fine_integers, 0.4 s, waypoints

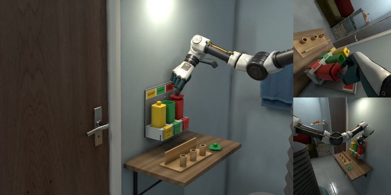R 559 -510 250, 35 -10 -93, 35 94 2, 4, tips 16 34 123, 16 61 125, 7 45 63, -10 43 56, -22 42 51. Base. Camera 523 1442 753, 9 -96 -26, -100 -9 1
55862,-50985,24991,4968,27279,-589,364,1621,3433,12334,1555,6125,12502,672,4470,6310,-1039,4311,5570,-2201,4154,5085,0,0,0

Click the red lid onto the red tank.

55706,-51060,24106,5278,27304,-511,0,2249,7444,10115,2457,1968,9914,670,4473,6302,-1062,4343,5549,-2161,4150,5083,9,-14,0
